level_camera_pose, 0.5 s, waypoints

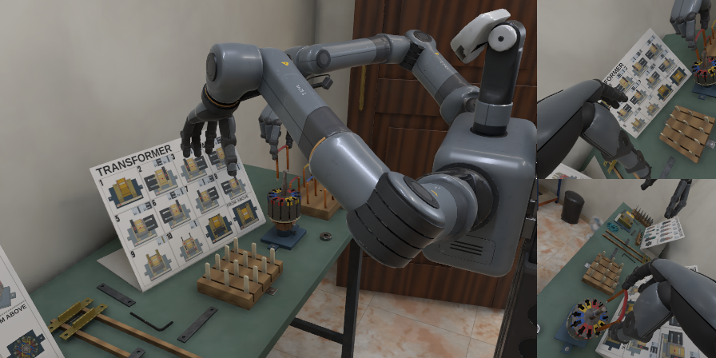R 28 449 1149, 1 100 1, -58 1 -81, 40, tips 17 8 124, 27 84 125, 6 45 65, -13 42 58. L -100 360 866, 0 100 0, 54 0 -84, 96, tips 17 13 122, 29 -106 123, 6 -107 125, -18 -107 121. Base. Camera 704, 0 42 91, 100 0 0
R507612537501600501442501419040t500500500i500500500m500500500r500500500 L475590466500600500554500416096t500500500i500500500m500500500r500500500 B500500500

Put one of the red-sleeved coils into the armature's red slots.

R506621536500600500442500419024t500507500i499494500 L475590467
